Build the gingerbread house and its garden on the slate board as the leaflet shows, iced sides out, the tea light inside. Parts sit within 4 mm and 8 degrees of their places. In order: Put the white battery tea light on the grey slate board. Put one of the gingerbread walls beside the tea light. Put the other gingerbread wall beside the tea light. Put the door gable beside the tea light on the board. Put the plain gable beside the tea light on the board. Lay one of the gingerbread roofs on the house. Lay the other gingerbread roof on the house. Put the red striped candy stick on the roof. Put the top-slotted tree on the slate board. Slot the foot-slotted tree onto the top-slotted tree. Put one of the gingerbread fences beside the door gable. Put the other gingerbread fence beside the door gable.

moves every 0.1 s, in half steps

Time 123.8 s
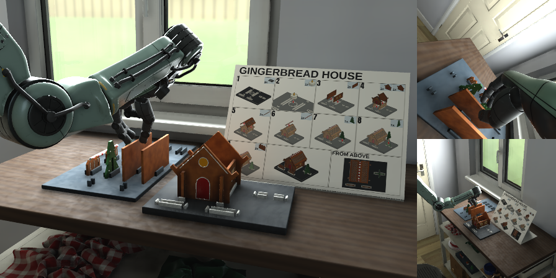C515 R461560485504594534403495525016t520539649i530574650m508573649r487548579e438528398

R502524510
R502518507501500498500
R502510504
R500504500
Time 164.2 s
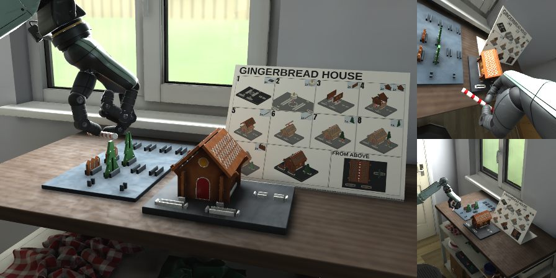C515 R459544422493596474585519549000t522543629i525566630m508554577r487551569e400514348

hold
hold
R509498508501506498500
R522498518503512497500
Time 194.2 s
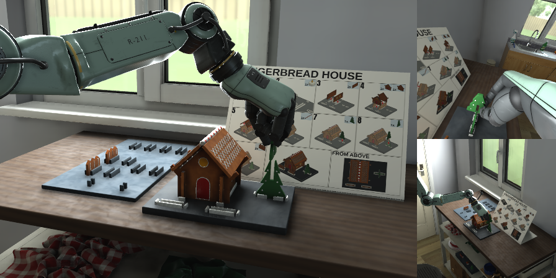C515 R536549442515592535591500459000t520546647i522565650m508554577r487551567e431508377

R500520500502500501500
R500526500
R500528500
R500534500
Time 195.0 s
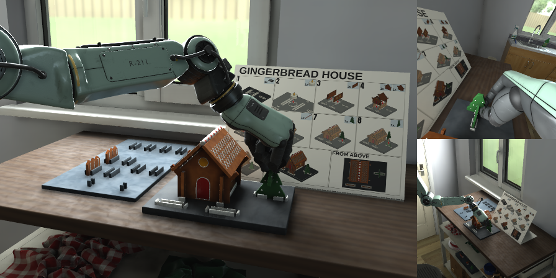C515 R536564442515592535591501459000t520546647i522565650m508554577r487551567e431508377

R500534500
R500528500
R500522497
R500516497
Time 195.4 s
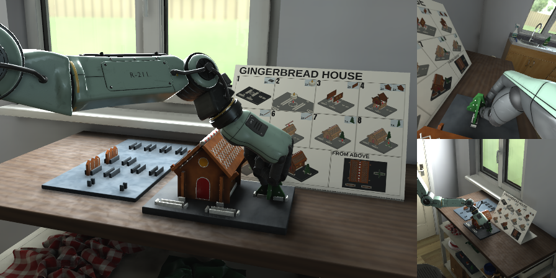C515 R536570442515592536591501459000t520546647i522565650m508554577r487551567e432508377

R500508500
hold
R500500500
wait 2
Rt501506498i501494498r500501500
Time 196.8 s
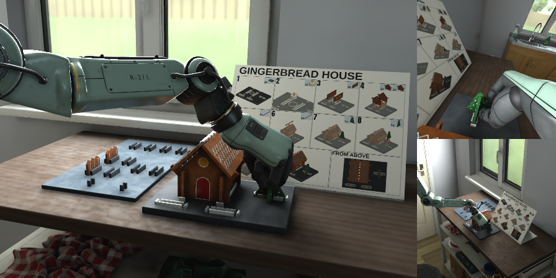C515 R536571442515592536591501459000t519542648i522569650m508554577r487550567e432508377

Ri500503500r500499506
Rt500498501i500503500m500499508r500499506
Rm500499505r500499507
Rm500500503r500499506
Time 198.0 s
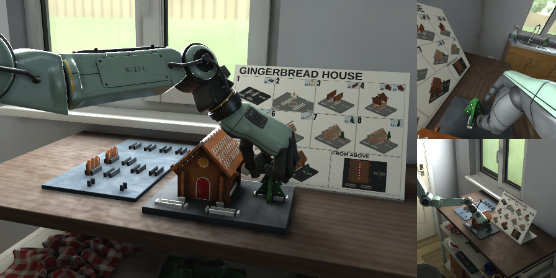C515 R535564439515592536591501459025t519525649i520588650m508552589r487548580e430509375

R478440502494490498500t501490500i500510500
R464432522491482495500t500493500
R450434539487476494500
R441438550482470493500
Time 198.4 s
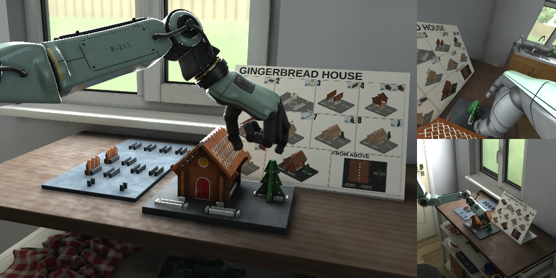C515 R528550443514594531595495471040t520515649i520597650m508552589r487548580e425510374

R438446555482468493500
R436456554482468493500
R436464554482466493500
R434472552483466492500
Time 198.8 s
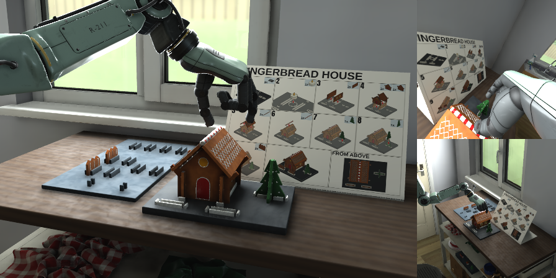C515 R515540453514597522599488493041t519515649i520597650m508552589r487548580e422511376

R434482552483468492500
R433488551482468493500
R433496551482468493500
R433502551483468492500
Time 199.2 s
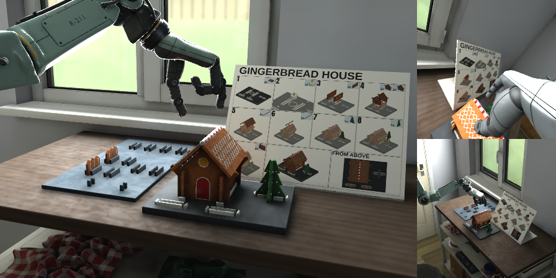C515 R499536465516598511596481523041t519515649i520597650m508552589r487548580e418511378

R434510550483468492500
R433516548483468492500
R433520548483468492500
R434526547484468495500
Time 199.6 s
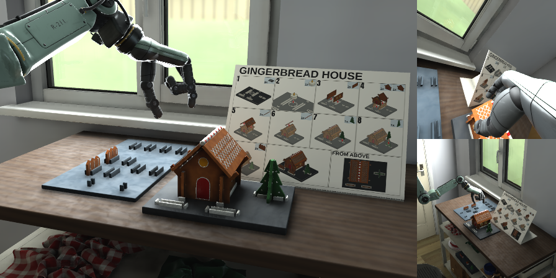C515 R484540476522597502585479548041t519515649i520597650m508552589r487548580e414511379

R434532547484468495500
R434538547483468492500
R434540547483468492500
R434544544483468492500
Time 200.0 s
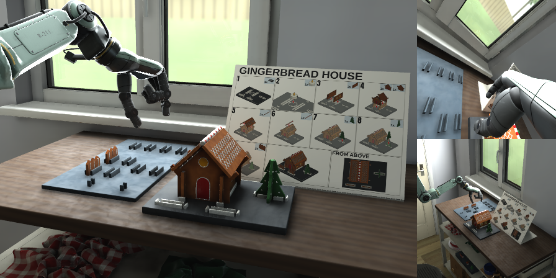C515 R469548486529596495570483570041t519515649i520597650m508552589r487548580e411510383

R434546544483468492500
R434548544485468493500
R435550545485468493500
R436550544485470493500
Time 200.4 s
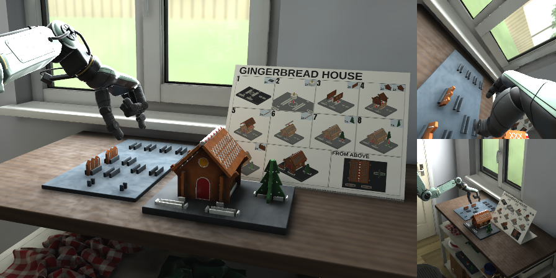C515 R454558495537592490549489586041t519515649i520597650m508552589r487548580e408509388

R440544542485470493500
R447540537487472494500
R456530529490478497500
R471518520493486497500
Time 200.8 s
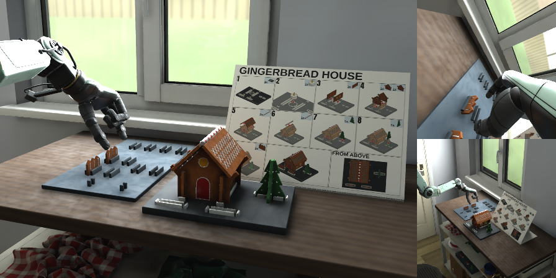C515 R443567504545589488530497595041t519515649i520597650m508552589r487548580e406506395

R486508511497492497500
R495502503
hold
R500500500
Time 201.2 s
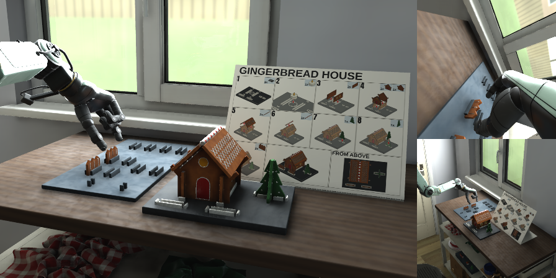C515 R441568505546588489527499596041t519515649i520597650m508552589r487548580e405506396

hold
R500502500
R500508500500500503500
R501514498
R501520498502500504500
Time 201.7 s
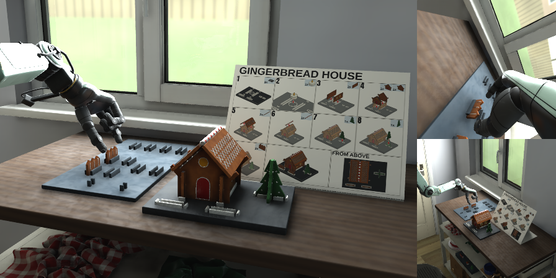C515 R441570505545589489527499596041t519515649i520597650m508552589r487548580e406506396

R498524499
R498524499
R499518502
R500514500
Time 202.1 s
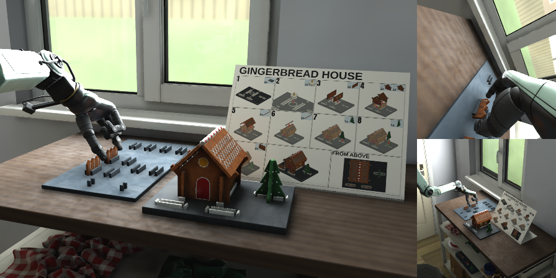C515 R441575505544589489527498596041t519515649i520597650m508552589r487548580e406505397

R500508500
hold
hold
Rt500504500i500498500
Rt500507500i500495500
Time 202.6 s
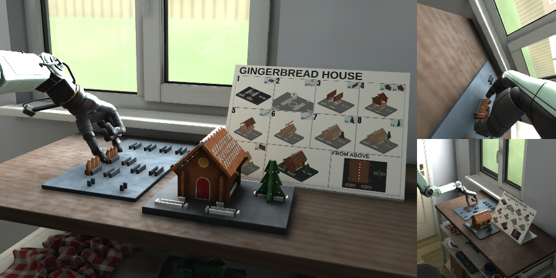C515 R441576505544589489527498596040t519516649i520597650m508552589r487548580e406505397

hold
Rt500504500i500495500
Rt500504500i500495500
Rt500500499i500499500
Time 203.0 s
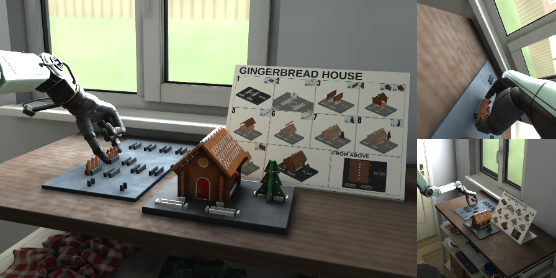C515 R441576505544589489527498596031t519521649i520592650m508552589r487548580e406505397

Rt500504499i500496499m500500499r500500499
Rt501508499i501492499m500500496r500500496
Rt501510499i501491499
Rm500500496r500500496
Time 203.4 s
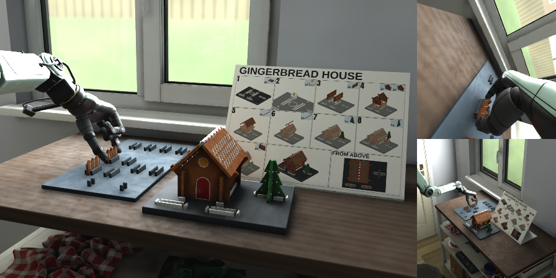C515 R441576505544589489527498596030t519522648i520591650m508553586r487548576e406505397

Rt501510499i501490499m500500496r500500497
Rm500500496r500500497
Rm500500496r500501497
hold
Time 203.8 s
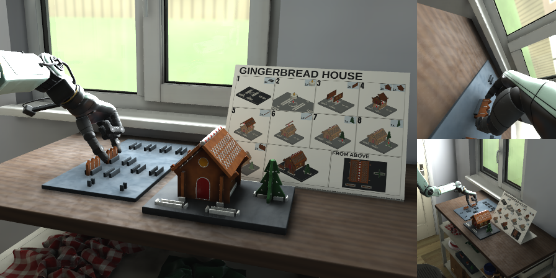C515 R441576505544589489527498596030t520522649i520591650m508553581r487549572e406505397

R500496500m500500496r500501497
R501488498
R504476495m500501497r500501497
R510466488
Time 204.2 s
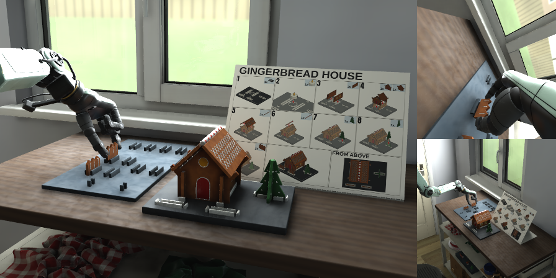C515 R441572504544589490527498596030t520522649i520591650m508553577r487550568e406506396

R524462470500496500500
R539466452500490500500t500510499r500501499
R552474432500482500500
R555486419500474500500
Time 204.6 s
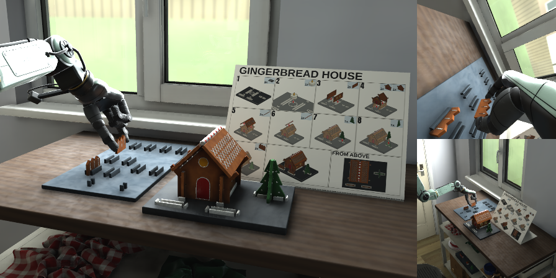C515 R450565492544590495516498599030t519522649i520591650m508554576r487551567e408510383

R553494415498470499500
R549496417500470497500
R544498420498472499500
R539500423498472499500
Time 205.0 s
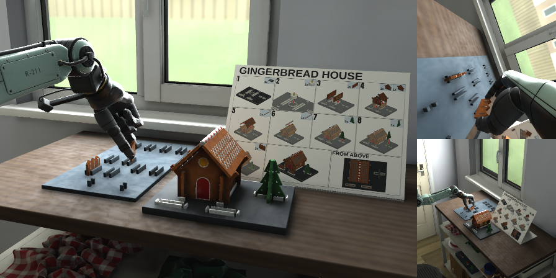C515 R460565476545589504496498600030t519522649i520591650m508554576r487551567e407514365

R536500426500470500500
R534502430500470500500
R531502430498470499500
R529502429498468499500
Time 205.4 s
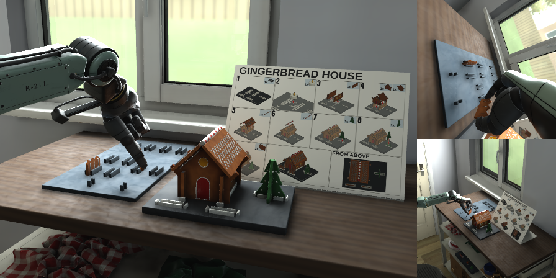C515 R467564461543589515472497596030t519522649i520591650m508554576r487551567e404515355

R528504430498466499500
R529506436498464499500
R526508442497464500500
R524510448497466500500
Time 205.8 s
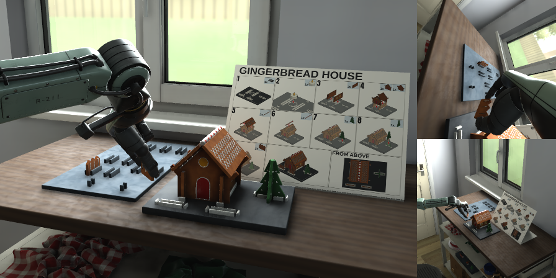C515 R473565445537588528444497583030t519522649i520591650m508554576r487551567e404515355

R523510452497466500500
R524510458497464500500
R522510464497464500500
R524510470497464500500
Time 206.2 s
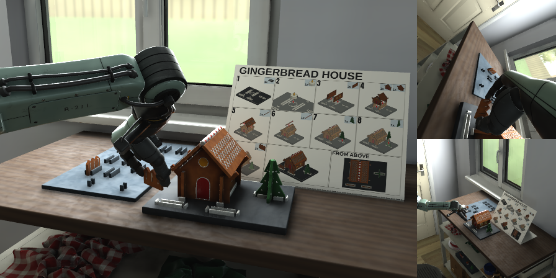C515 R478567437529588538423497564030t519522649i520591650m508554576r487551567e411514358

R524508476496464499500
R525508482496464499500
R526508487497464500500
R526508493496466502500
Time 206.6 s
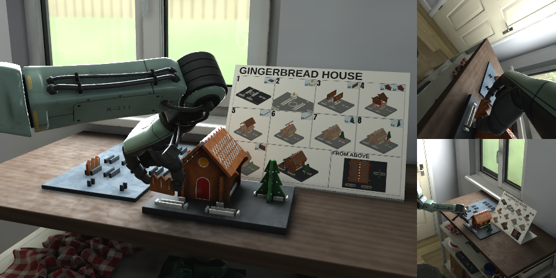C515 R483569434518588544409498541030t519522649i520591650m508554576r487551567e423512363

R527506499497470500500
R522502502497478500500
R512500502497486500500
R504500501
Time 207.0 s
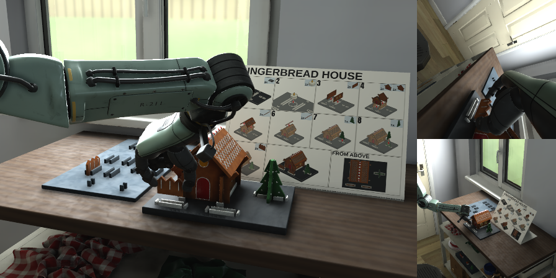C515 R487569434511588546404498527030t519522649i520591650m508554576r487551567e433509368

hold
hold
R500502503498500499500
R500504503498500496500
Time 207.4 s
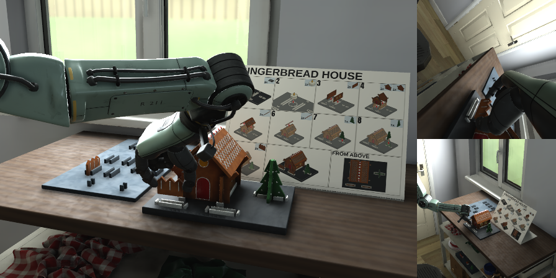C515 R487570434512589545404499526030t519522649i520591650m508554576r487551567e434509368

R499506502495502493500
R497508500493502492500
R497510500495502491500
R497514500496500492500
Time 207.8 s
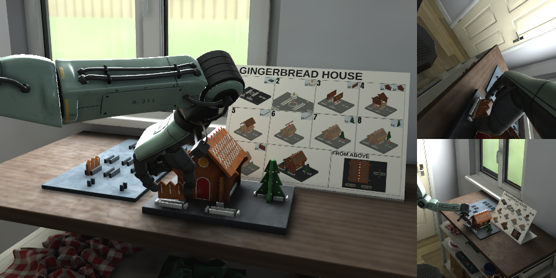C515 R486572434518589541404507527030t519522649i520591650m508554576r487551567e431510368

R497514500498500496500
R497510500
R498506499500500503500
R500506500502500507500
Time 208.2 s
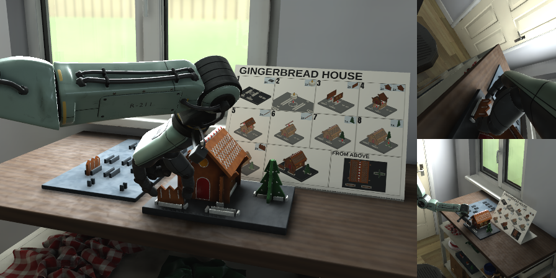C515 R486574434518589541404506527030t519522649i520590650m508554576r487551567e430510368

R503506500502500510500
R503506500502500510500
R503504500504500508500
R501502498502500507500
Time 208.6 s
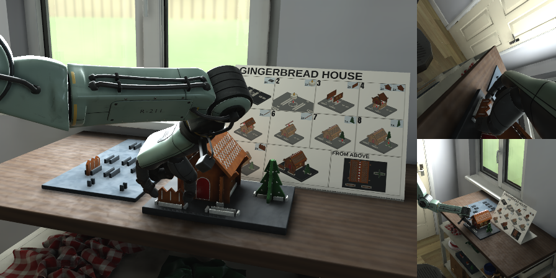C515 R487575434511590543404499528031t519522649i520590650m508554576r487551567e434509369

hold
hold
Rt501508499i501493499
Rt500503500i500498500
Rt500499500i500501500
